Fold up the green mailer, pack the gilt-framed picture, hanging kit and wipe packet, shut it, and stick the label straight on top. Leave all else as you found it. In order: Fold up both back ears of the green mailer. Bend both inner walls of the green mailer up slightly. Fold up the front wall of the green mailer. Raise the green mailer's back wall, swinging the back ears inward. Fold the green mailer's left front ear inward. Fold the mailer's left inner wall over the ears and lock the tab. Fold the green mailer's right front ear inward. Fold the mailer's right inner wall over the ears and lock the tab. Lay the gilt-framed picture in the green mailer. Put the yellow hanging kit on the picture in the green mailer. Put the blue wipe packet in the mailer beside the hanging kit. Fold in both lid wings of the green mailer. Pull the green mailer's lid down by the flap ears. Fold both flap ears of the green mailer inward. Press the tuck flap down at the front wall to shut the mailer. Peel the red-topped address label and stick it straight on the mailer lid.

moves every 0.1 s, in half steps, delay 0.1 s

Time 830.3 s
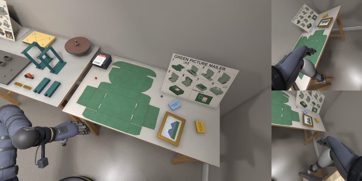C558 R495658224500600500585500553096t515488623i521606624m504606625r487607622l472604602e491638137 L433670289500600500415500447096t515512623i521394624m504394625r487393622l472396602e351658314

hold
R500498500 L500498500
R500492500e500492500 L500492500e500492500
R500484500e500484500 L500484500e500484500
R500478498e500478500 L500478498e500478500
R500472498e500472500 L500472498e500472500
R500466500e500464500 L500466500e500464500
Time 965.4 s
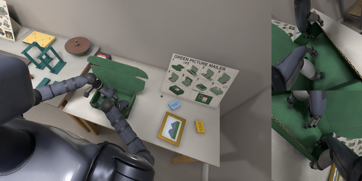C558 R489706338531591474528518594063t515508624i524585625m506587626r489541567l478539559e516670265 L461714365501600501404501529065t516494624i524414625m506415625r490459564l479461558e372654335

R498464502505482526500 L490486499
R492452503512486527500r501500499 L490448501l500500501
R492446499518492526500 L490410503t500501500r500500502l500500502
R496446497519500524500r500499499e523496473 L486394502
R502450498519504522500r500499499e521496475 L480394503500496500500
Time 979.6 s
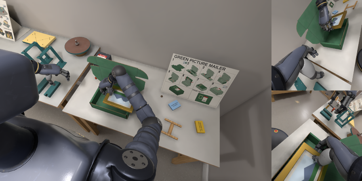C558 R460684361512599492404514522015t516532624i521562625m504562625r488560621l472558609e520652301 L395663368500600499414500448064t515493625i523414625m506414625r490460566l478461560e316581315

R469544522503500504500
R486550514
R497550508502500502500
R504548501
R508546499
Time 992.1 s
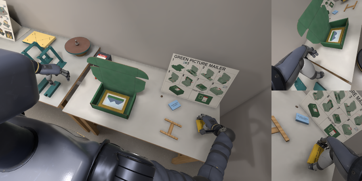C558 R614707318500600500503500600075t515501625i521591625m504591625r487592622l472587609e563642238 L396663368500600499414500448064t515493625i523414625m506414625r490460566l478461560e316581315

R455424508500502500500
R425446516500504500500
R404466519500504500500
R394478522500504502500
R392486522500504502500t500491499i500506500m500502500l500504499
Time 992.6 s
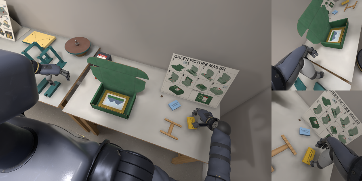C558 R593691322500600500506500600052t515517625i521582625m504586625r487590622l472587609e564634224 L396663368500600499414500448064t515493625i523414625m506414625r490460566l478461560e316581315

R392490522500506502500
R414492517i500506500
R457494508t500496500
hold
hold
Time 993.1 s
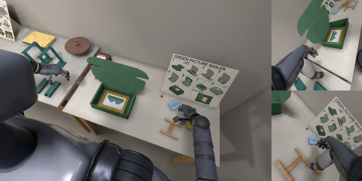C558 R576689325500600500509500600070t515504624i521589625m504589625r487590622l472591608e562637223 L395663368500600499414500448064t515493625i523414625m506414625r490460566l478461560e316581315

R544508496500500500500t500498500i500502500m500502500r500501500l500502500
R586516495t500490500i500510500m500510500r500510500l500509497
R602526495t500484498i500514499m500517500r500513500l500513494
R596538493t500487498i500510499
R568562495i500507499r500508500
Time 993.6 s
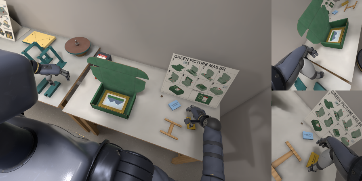C558 R593693324500600500509500600095t515492624i521601625m504603625r487601622l472601604e564635226 L396663368500600500414500448064t515493625i523414625m506414625r490460566l478461560e316581315

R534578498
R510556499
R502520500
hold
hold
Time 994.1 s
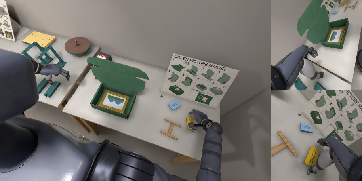C558 R600705323500600500509500600096t515488623i521606624m504606625r487607622l472605602e562641232 L396663368500600500414500448064t515493625i523414625m506414625r490460566l478461560e316581315

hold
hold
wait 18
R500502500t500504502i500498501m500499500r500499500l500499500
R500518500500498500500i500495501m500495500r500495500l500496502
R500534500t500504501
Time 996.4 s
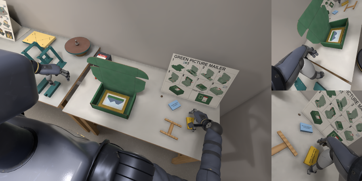C558 R600706323500600500509500600096t515489623i521605624m504606625r487606622l472604602e562641232 L396663368500600500414500448064t515493625i523414625m506414625r490460566l478461560e316581315

R500542500l500499501
R500540500500498500500i500503499l500500501
R500524500
hold
hold
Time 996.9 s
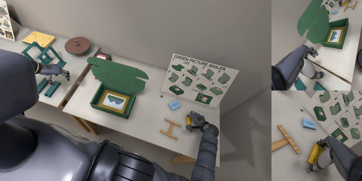C558 R600714324500600500507500600093t515492624i521599626m504602625r487602622l472601604e560645235 L396663368500600500414500448064t515493625i523414625m506414625r490460566l478461560e316581315

hold
Rt500510500i500497499m500491500r500493500l500498501
Rt500513500i500494499m500488500r500489500l500495503
Rt500512500i500492499m500488500r500489500
Rt500501500m500499500r500496500l500494503
Rt500512501i500499501m500498500r500500499l500495502
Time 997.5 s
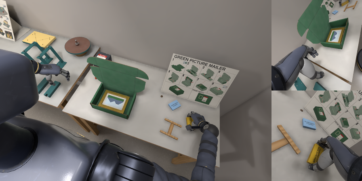C558 R600714323500600500507500600077t515501624i521593625m504592625r487592622l472596606e560645235 L396663368500600499414500448064t515493625i523414625m506414625r490460566l478461560e316581315

Rt500524500i500495502m500496500r500499500
Rt501532498i500489502m500492500r500497500
Rt500529498i500486501m500490500r501495500
Rt500528497i500485500m500489499l500499500
hold
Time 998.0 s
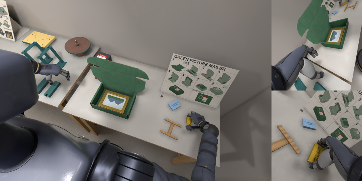C558 R600714323500600500507500600074t516505625i521594626m504594625r487594621l472592608e560645235 L396663368500600500414500448064t515493625i523414625m506414625r490460566l478461560e316581315

Rr500495501
hold
hold
R500462500
R498424500
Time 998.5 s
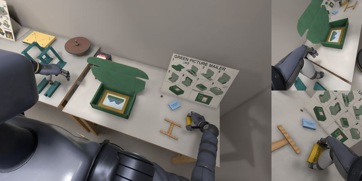C558 R600714323500600500507500600073t516505625i521593626m504593625r487593622l472591608e561643234 L396663368500600499414500448064t515493625i523414625m506414625r490460566l478461560e316581315

R488408502500502500500
R470416504
R443434514500504500500
R418456521500508500500
R400476523500510500500t498528497m501490499r501496500
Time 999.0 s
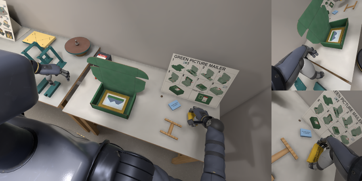C558 R593694325500600500509500600073t516505625i521593626m504593625r487593622l472591608e565636227 L396663367500600500414500448064t515493625i523414625m506414625r490460566l478461560e316581315

R394484524500508502500e475532497
R394488524500508502500
R394488524500510502500
R396488524500510500500
R394488524500508500500
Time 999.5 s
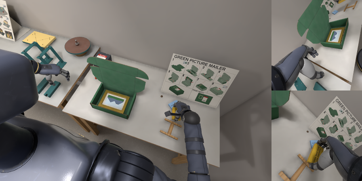C558 R566689331500600500518500598073t515504625i521593626m504593625r488593622l472591608e558644227 L396663368500600500414500448064t515493625i523414625m506414625r490460566l478461560e316581315

R394488524500508500500
R394488524500508502500
R395490526498508502500t501528498i499487501
R395492526498508500500
R395492528500506500500
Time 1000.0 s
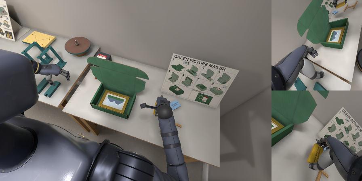C558 R535686338500600500527500596074t515504625i521593626m504593625r488593622l472591608e544660240 L396663367500600500414500448064t515493625i523414625m506414625r490460566l478461560e316581315

R397494528500504500500
R397496532500504500500
R398498534
R396500536
R398502536500500500500
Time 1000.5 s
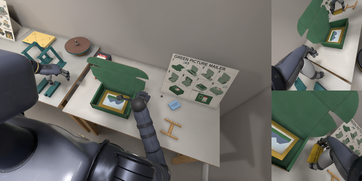C558 R510685346500600500531500595074t515504625i521593626m504593625r488593622l472591608e530667253 L396663368500600500414500448064t515493625i523414625m506414625r490460566l478461560e316581315

R398504536e446508562
R398502538e473494572
R398502538e476488576
R400504537e452492565
R402508535e434496553
